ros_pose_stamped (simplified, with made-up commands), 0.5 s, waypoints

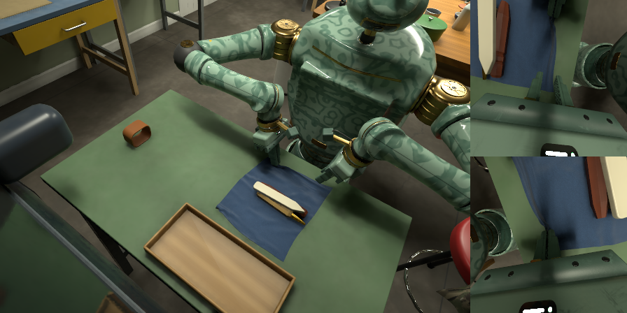R 402 -60 860, 2 34 -94, 100 -6 0, 2. L 392 82 897, -1 -34 -94, -100 4 -1, 24. Base. Camera 932 125 1505, -55 -34 -76, -59 80 7
right_pose: {position: {x: 0.4019, y: -0.0596, z: 0.8605}, orientation: {x: -0.717, y: -0.675, z: -0.126, w: 0.119}}
right_gripper: {position: 0.0019}
left_pose: {position: {x: 0.3925, y: 0.0822, z: 0.8974}, orientation: {x: 0.680, y: -0.712, z: 0.122, w: 0.124}}
left_gripper: {position: 0.0244}
base: {forward: 0.0000, left: 0.0000, turn_left: 0.000}

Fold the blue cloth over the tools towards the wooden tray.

right_pose: {position: {x: 0.4023, y: -0.0597, z: 0.8598}, orientation: {x: -0.717, y: -0.675, z: -0.126, w: 0.119}}
right_gripper: {position: 0.0005}
left_pose: {position: {x: 0.3952, y: 0.0820, z: 0.8608}, orientation: {x: 0.680, y: -0.712, z: 0.122, w: 0.125}}
base: {forward: 0.0001, left: 0.0001, turn_left: 0.000}
